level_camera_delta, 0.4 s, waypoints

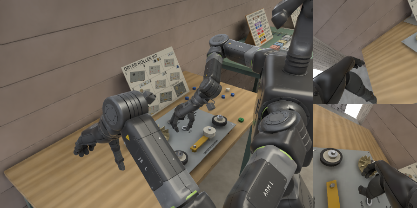R 112 682 900, -2 100 1, -100 -2 -6, 30, tips 15 25 124, 24 69 125, 6 70 125, -10 40 65, -21 39 59. L -139 469 498, 0 100 0, 82 0 -57, 96, tips 15 12 123, 21 -106 124, 4 -106 125, -13 -107 122, -28 -104 102. Base. Camera 774, 0 52 85, 100 1 0

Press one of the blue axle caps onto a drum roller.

R526510651500490500503t500498500i500500500m500500500r500500501l500501500 L501500500500500500500 B500500500
